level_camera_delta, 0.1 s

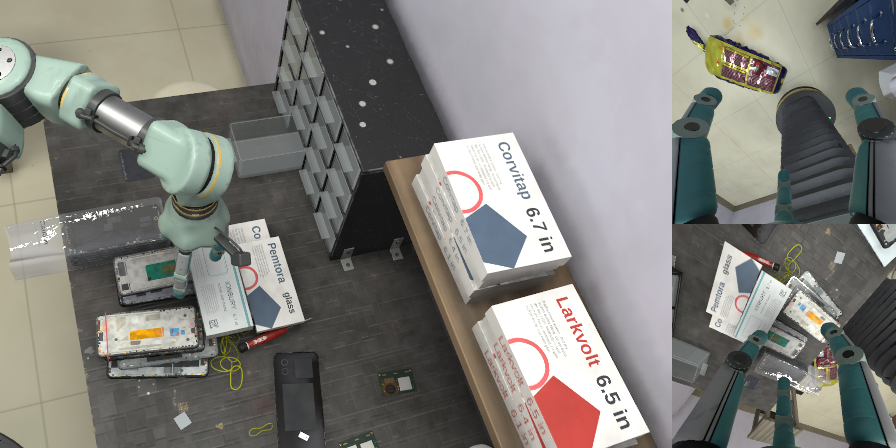R -37 992 510, 0 100 0, -95 0 -31, 80, tips 0 -32 157, 48 30 155, -49 28 155. L -643 974 655, 0 100 0, 95 0 31, 142, tips 0 82 147, 71 -41 147, -71 -41 147. Camera 1995, 15 85 50, 98 -17 0

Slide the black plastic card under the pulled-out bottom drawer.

R500501499500500500448t500562476i465482500m534480500 L500500500500500500500
